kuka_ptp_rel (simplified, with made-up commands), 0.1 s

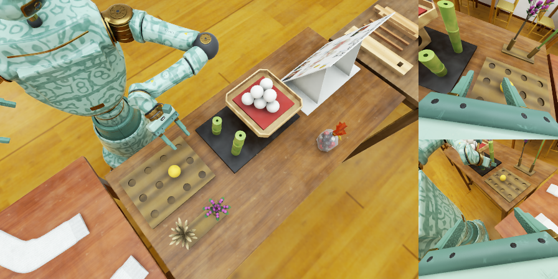R joints 61 51 0 140 -105 120 -34, 311 -181 329, 20 71 -68, 97 -25 2, 110. L joints 94 53 -98 134 74 -122 -33, 496 264 136, 70 33 -63, 42 -91 0, 63. Torso joints 318. Base. Camera 847 219 945, -35 16 -92, 43 90 0

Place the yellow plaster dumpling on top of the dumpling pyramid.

L: PTP_REL {A1 -1.73, A2 -2.77, A3 -0.40, A4 -2.30, A5 -3.48, A6 2.88, A7 -2.06}
